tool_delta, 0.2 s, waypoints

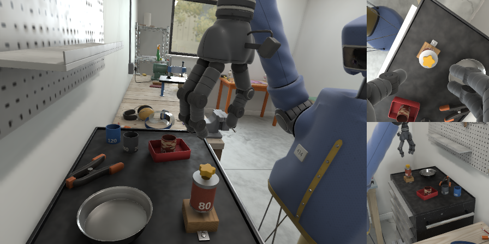R 77 138 377, 0 100 0, -81 0 -59, 70, tips 0 -47 176, 15 45 178, -15 45 178. Camera 385, 4 36 93, 99 -10 0

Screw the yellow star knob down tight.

done
